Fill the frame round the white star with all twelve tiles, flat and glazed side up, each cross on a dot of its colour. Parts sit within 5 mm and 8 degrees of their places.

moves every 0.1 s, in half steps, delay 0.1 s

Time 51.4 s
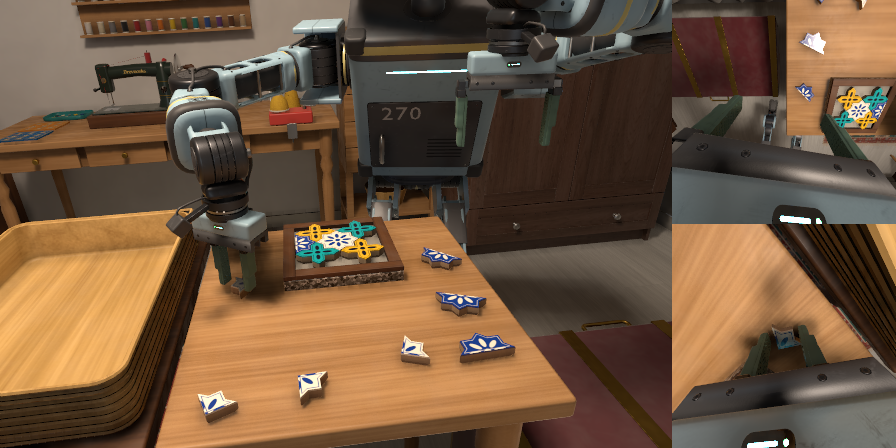C526 R453606410500600501411500545039e428540481 L559552419500600500401500512110e629513447

R500510500
hold
hold
R501500499500500500475
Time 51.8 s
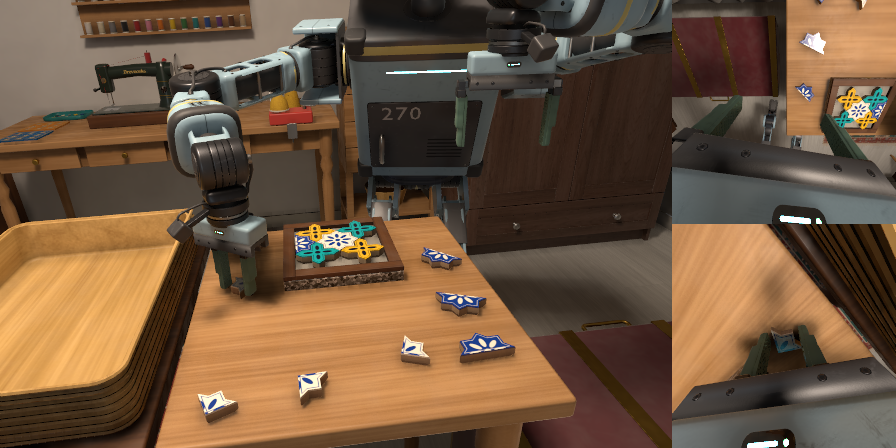C526 R453607410500600500411500545039e428541481 L559552419500600500401500512110e629513447

hold
R500500500
hold
R500498500
R500484500
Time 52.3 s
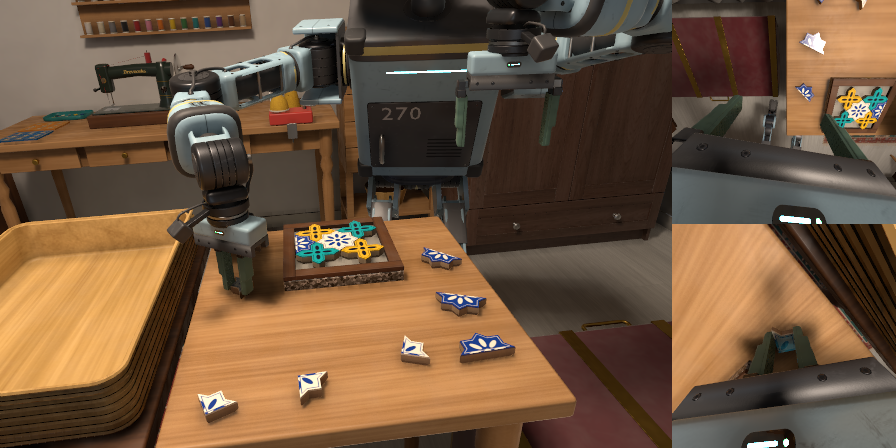C526 R453607410500600500411500545026e428541481 L559552419500600500401500512110e629513447

R501468501499500499500
R509448508499498499500
R522436518500496500500
R548442537500492500500
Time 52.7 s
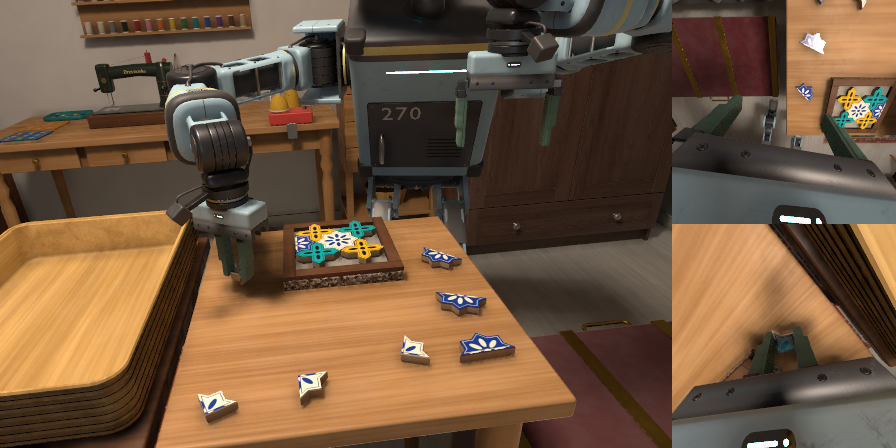C526 R454599411500600500410500544026e427539482 L559552419500600500401500512110e629513447

R570458554500486500500e488476510
R581478565503482500500e490484510
R587492571503478500500e497494503
R589500569501474499500e503498497
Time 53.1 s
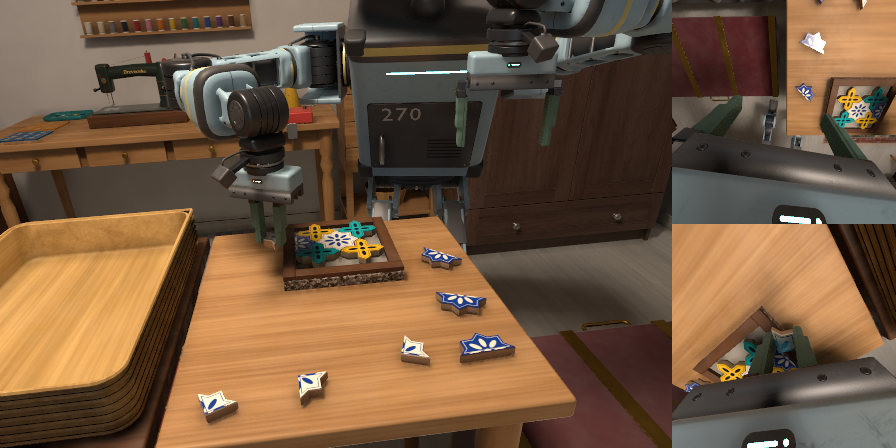C526 R470591423500600500406500534026e425534485 L559552419500600500401500512110e629513447

R589504569501470499500
R589502569501470499500
R589502569500470500500
R584502565500472500500
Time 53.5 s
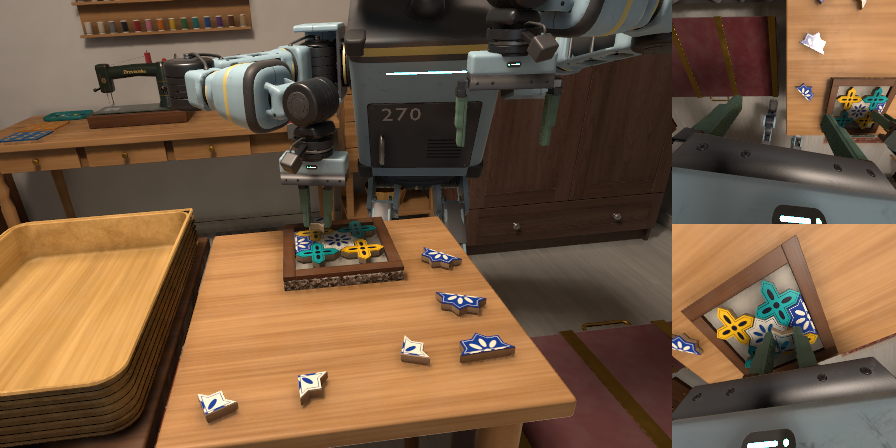C526 R489591438500600500401500513026e426534483 L559552419500600500401500512110e629513447

R579502562501474499500
R567502554501478499500
R557504545500480500500e529496475
R542508531500486500500
